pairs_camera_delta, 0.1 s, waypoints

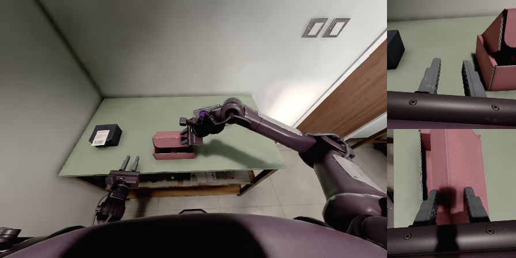R -51 43 610, -58 32 75, -4 -93 36, 37. L -277 137 588, -1 -66 75, 99 9 10, 30. Base. Head -2 52. Camera 654, 0 -61 -79

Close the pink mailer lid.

R: position x=+1 y=+17 z=+7 rotation rx=+4.5 ry=-0.3 rz=+0.2 grip=-1 | L: position x=-24 y=-5 z=+0 rotation rx=-0.9 ry=-3.5 rz=+3.7 | head pan=+0.6 tilt=+0.2
